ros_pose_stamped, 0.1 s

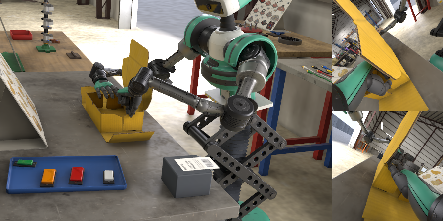R 506 -99 11, -11 56 -82, 9 83 56, 30, tips 57 104 74, 27 143 97, 4 153 102, -17 145 97, -41 121 87. L 503 141 74, 1 -17 -98, 0 98 -17, 6, tips 13 -38 122, 20 -59 125, 8 -60 126, -10 -42 56, -22 -41 51. Base. Camera 1020 1711 688, -36 -87 -34, -93 35 9
right_pose: {position: {x: 0.5062, y: -0.0986, z: 0.0114}, orientation: {x: -0.029, y: -0.953, z: -0.294, w: 0.065}}
right_gripper: {position: 0.0296}
right_thumb: {thumb_x: 0.0572, thumb_y: 0.1035, thumb_z: 0.0736}
right_index: {index_x: 0.0267, index_y: 0.1432, index_z: 0.0967}
right_middle: {middle_x: 0.0042, middle_y: 0.1530, middle_z: 0.1023}
right_ring: {ring_x: -0.0173, ring_y: 0.1446, ring_z: 0.0974}
right_little: {little_x: -0.0407, little_y: 0.1209, little_z: 0.0870}
left_pose: {position: {x: 0.5030, y: 0.1414, z: 0.0740}, orientation: {x: 0.001, y: 0.996, z: -0.088, w: 0.007}}
left_gripper: {position: 0.0062}
left_thumb: {thumb_x: 0.0127, thumb_y: -0.0383, thumb_z: 0.1216}
left_index: {index_x: 0.0203, index_y: -0.0588, index_z: 0.1252}
left_middle: {middle_x: 0.0079, middle_y: -0.0601, middle_z: 0.1258}
left_ring: {ring_x: -0.0100, ring_y: -0.0423, ring_z: 0.0562}
left_little: {little_x: -0.0222, little_y: -0.0413, little_z: 0.0511}
base: {forward: 0.0000, left: 0.0000, turn_left: 0.000}

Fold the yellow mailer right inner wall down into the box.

right_pose: {position: {x: 0.5066, y: -0.0982, z: -0.0048}, orientation: {x: -0.034, y: -0.953, z: -0.287, w: 0.087}}
right_gripper: {position: 0.0329}
right_thumb: {thumb_x: 0.0597, thumb_y: 0.0998, thumb_z: 0.0778}
right_index: {index_x: 0.0266, index_y: 0.1434, index_z: 0.0966}
right_middle: {middle_x: 0.0042, middle_y: 0.1531, middle_z: 0.1022}
right_ring: {ring_x: -0.0172, ring_y: 0.1440, ring_z: 0.0982}
right_little: {little_x: -0.0427, little_y: 0.1189, little_z: 0.0880}
left_pose: {position: {x: 0.5079, y: 0.1527, z: 0.0967}, orientation: {x: 0.000, y: 0.995, z: -0.096, w: 0.003}}
left_gripper: {position: 0.0388}
left_thumb: {thumb_x: 0.0147, thumb_y: -0.0163, thumb_z: 0.1236}
left_index: {index_x: 0.0223, index_y: -0.0728, index_z: 0.1252}
left_middle: {middle_x: 0.0069, middle_y: -0.0751, middle_z: 0.1248}
left_ring: {ring_x: -0.0100, ring_y: -0.0403, ring_z: 0.0632}
left_little: {little_x: -0.0212, little_y: -0.0393, little_z: 0.0571}
base: {forward: 0.0001, left: -0.0001, turn_left: 0.000}
